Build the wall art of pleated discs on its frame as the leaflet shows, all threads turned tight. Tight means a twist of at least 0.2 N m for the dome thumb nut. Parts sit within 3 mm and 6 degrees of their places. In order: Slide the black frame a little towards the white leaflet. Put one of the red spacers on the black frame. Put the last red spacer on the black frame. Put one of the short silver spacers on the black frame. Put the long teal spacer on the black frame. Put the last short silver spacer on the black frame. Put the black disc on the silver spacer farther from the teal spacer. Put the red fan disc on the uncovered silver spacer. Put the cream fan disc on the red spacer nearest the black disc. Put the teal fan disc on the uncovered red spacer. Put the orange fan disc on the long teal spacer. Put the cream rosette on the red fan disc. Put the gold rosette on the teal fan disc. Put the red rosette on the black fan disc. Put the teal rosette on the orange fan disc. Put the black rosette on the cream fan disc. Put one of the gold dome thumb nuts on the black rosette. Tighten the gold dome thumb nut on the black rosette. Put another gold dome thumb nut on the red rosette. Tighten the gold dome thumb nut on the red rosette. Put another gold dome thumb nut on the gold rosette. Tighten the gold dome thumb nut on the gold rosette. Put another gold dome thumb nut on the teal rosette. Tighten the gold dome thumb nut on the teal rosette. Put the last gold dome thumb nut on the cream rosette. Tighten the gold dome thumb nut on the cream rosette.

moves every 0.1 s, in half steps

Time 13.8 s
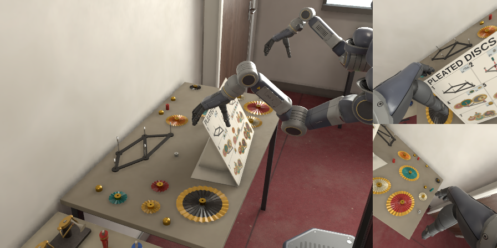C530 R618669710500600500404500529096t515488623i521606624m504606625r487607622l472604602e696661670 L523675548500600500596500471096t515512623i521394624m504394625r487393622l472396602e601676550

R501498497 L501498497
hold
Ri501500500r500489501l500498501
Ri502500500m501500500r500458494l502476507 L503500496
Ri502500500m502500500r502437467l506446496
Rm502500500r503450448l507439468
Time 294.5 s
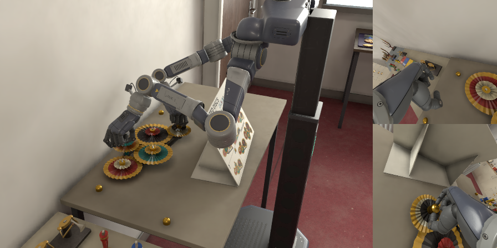C530 R491721622500600500567500425012t517528606i517567607m507544573r490540565l478539558e535650672 L442687528501600500584499555019t516477607i517429608m506457574r490460566l479461559e525650494

R503500501498512501500t501506498i501494498m500500497r500500497
R504498502500540500500t501506498i501493498m500500497r500500497l501501497
R502498503500572500500t501507498m500500497r500500497e551528560
R502500503500586500500m500500497r500500497l500500498
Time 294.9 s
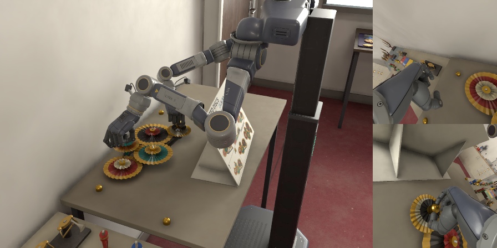C530 R491721622500600500542500409011t517528606i518566607m507544569r490540562l479540555e542654680 L442687527501600500584499555019t516477607i517429608m506457574r490460566l479461559e525650494

R503500505500590500500i501493498m500500497r500500497l500500498
R502500503500590500500t501507498m500500497l500500498
R502500503500588500500m500500497r500501497l500501498e574534533
R502500503500586500500
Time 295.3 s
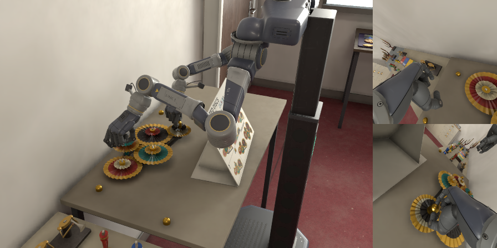C530 R491721622500600501468501405011t517529606i517566607m507544565r490541558l479540552e558663690 L442687528501600500584499555019t516477607i517429608m506457574r490460566l479461559e525650494

R502500503498584501500m500501498l500501499
R502500503498582501500m500501498r499501499l500501499
R502500503500574500500
R501498502500546500500
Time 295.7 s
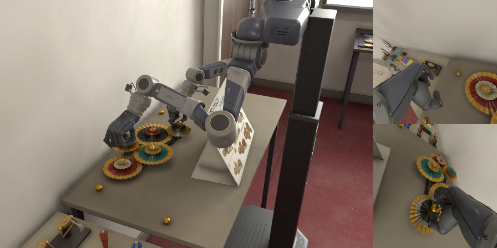C530 R491721623500600500422500437012t517529606i517565607m507545563r490542557l478541551e572671687 L442687528501600500584499555019t516477607i517429608m506457574r490460566l479461559e525650494

Rr500501499l500501499
R501500502500504500500
hold
hold
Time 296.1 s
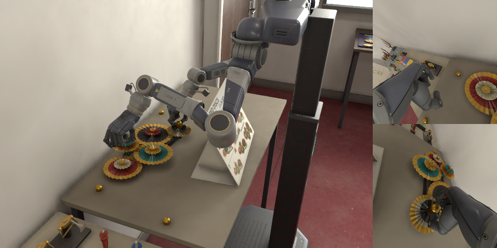C530 R491721623499600500420499440012t517528606i517565607m507545563r490542556l478542551e574673686 L442687528501600500584500555019t516477607i517429608m506457574r490460566l479461559e525650494

R501500502500496500500t501506498i501495498r500501500
R501500502500488500500t500502499i500498499r500501500
R501502502502462499500t500499500i500501500r500499500
R502502499502434499500t500497500i500502500r500499500
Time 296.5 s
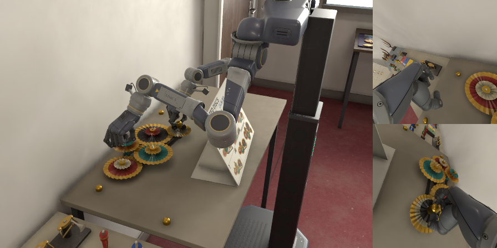C530 R491721623500600500434500425013t518528606i517566608m507545563r490542556l478542551e570670689 L442687527501600500584500555019t516477607i517429608m506457574r490460566l479461559e525650494

R502500499500420500500t499496500i500503500
R502498499500418500500t499496500i500504500
R502498499500414500500
R503498498500410500500m500499502r500500502l500499501
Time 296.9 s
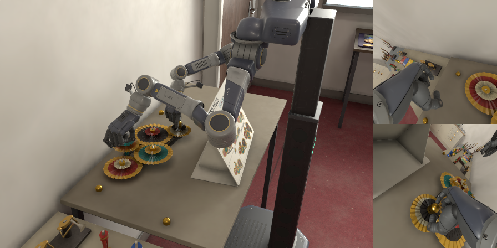C530 R491722622500600501491501400019t517523606i517570608m507545563r490542556l478542551e556661690 L442687528501600500584500555019t516477607i517429608m506457574r490460566l479461559e525650494

R505498497498408501500m500499506r500499504l500499503
R505498497498406501500m500498507r500497504l501498506e418456444
R503498498500406500500m500500506r500499506l501499504
R502498499500414500500m500500505
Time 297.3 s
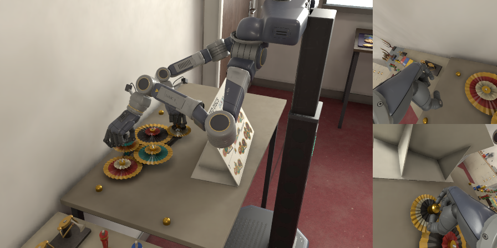C530 R491721622500600500558500419019t517523606i517571608m507543571r490540562l478540556e539652678 L442687528501600500584500555019t516477607i517429608m506457574r490460566l479461559e525650494

R504498499500448500500m500501504r500501503l500500502
R504498502500482500500r500500502
Rr500500502
Rr500500502l500500501
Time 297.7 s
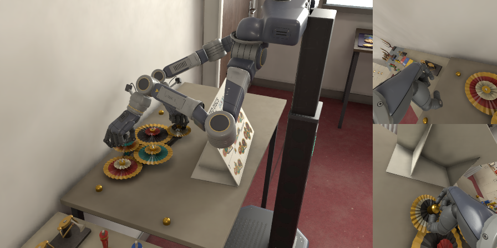C530 R491721622500600500570500429019t517523606i517571608m507544574r490540565l478540558e534649671 L442687528501600500584500555019t516477607i517429608m506457574r490460566l479461559e525650494

Rt500504500i500496500l501499502
R502500499500504500500t501511500i501489500
Rt500502499i500498499
R503498501501506502500t500503498i500497498m500500498r500500497l500500498
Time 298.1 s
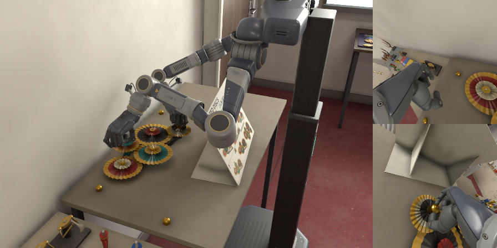C530 R491721621500600500568500427013t517527606i517566608m507544574r490540566l479539559e534649672 L442687527501600500584499555019t516477607i517429608m506457574r490460566l479461559e525650494

R504498502501506502500t500505497i501495496m500500497
R504498502500506500500m500500497r500500497l501500497
R503498501500510500500t501507498i501493498m500500497r500500497l501501498
R503498501500540500500m500500497r500500497l501501498e529514536
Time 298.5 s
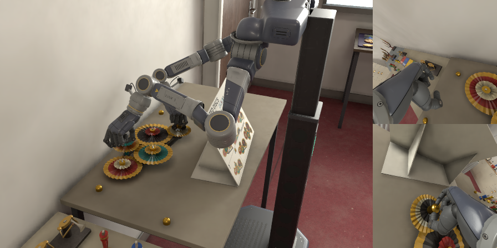C530 R491721621500600501561501421011t517528606i518565607m507544570r490540562l479540556e536650673 L442687527501600500584499555019t516477607i517429608m506457574r490460566l479461559e525650494

R502500503498574501500t501507498m500500497r500500497l500500498
R503500505498588501500m500500497r500500497l500500498e568536567
R503500505500590500500
R502500503500590500500m500500497r500501497l500501498
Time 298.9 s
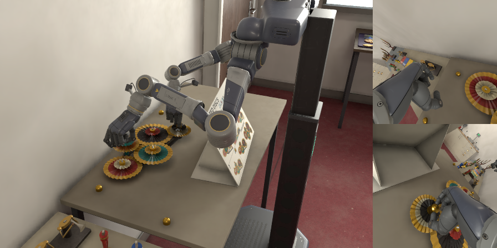C530 R491721622500600500509500400011t517529606i517565607m507544567r490540559l479540554e550657687 L442687528501600500584499555019t516477607i517429608m506457574r490460566l479461559e525650494

R502502503500590500500
R502502503500586500500m500500497l500501498e564528525
R504500502500582500500m500501498r499501499
R504500502500580500500
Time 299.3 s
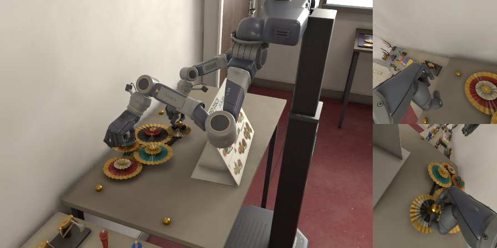C530 R491721622500600501440500420011t517529606i517565607m507545563r490541557l478541551e564664692 L442687528501600500584499555019t516477607i517429608m506457574r490460566l479461559e525650494

R504500502498574501500
R501498502498546501500r500502499
hold
hold
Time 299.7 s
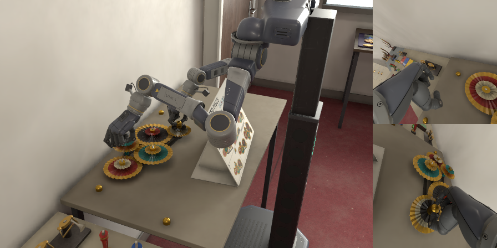C530 R491721623499600499420499440012t517528606i517565608m507545563r490543556l478541551e572671689 L442687528501600500584500555019t516477607i517429608m506457574r490460566l479461559e525650494

hold
R501500502502498499500t501504499i501497499
R503500501502490499500t499500500i500500501
R503502501502462499500t500498500i500502500
R502502499502434499500t499497500i499503500
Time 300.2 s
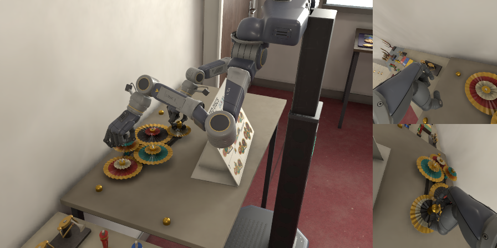C530 R491721622500600500429500430013t517528607i517566608m507545563r490543556l478541551e569668691 L442687528501600500584500555019t516477607i517429608m506457574r490460566l479461559e525650494

R500500500500424500500t499496500i499504499
R500498500498422501500t499496500
R502498499500416500500t500498500m500499503r500498502l500499502
R503498498500410500500i500501500m500499507r500499503l500499503
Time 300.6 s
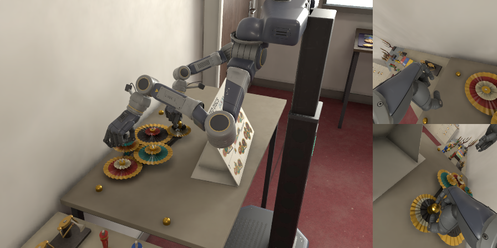C530 R491722622500600501481501402019t516523606i517570607m507545564r490543556l478541551e555659691 L442687528501600500584500555019t516477607i517429608m506457574r490460566l479461559e525650494

R505498497500406500500m500498507r500498507l501497504
R505498497500406500500m500500506r500500505l501499505
R503498498500406500500m500500505r500500502e421458427
R503498498500412500500r500500502l500500503
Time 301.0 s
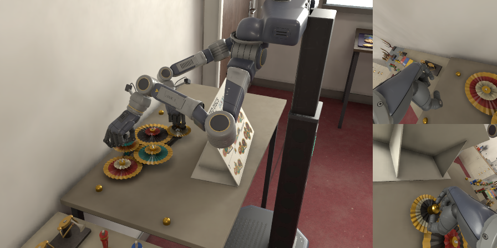C530 R491721622500600501550501413019t516523607i517571608m507543572r490541562l479539557e539651679 L442687528501600500584500555019t516477607i517429608m506457574r490460566l479461559e525650494

R504498499498446501500r500500502
R503498501500482500500l500500502
R503498505500498500500r500500502
hold
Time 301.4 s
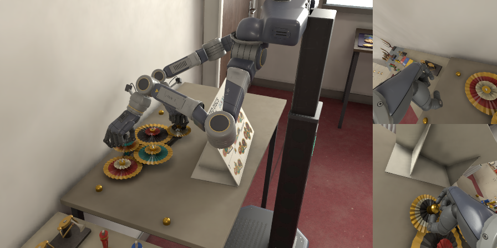C530 R491721621500600500569500428019t516523607i517571608m507543574r490541564l478539559e534649672 L442687527501600500584499555019t516477607i517429608m506457574r490460566l479461559e525650494

Rt501504500i500496500r500499501
R503500501500502500500t501511500i501489500r500499501
R503500501500504500500t500502499i500498499r500499500
R503500501500506500500t500497500i500499500
